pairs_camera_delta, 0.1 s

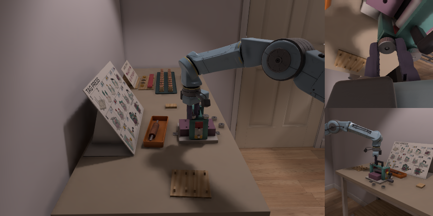R 108 30 924, 2 92 39, 78 -26 57, 24. Base. Camera 529, -3 -91 -41

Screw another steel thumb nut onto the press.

position x=-2 y=-2 z=+7 rotation rx=+0.5 ry=+25.3 rz=+10.8 grip=-24 | base forward=+0 left=+0 turn_left=+0.0
